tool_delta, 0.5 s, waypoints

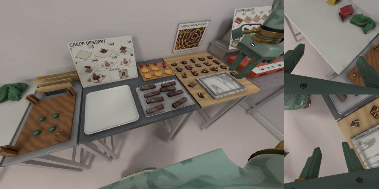R 377 253 331, 0 100 0, 1 0 100, 41. L -668 175 -63, -63 65 43, 57 1 82, 102. Base. Head -15 50. Camera 548, 0 77 64, 100 0 0

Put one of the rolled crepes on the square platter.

R663560605501499484500 L500500500 B500500500
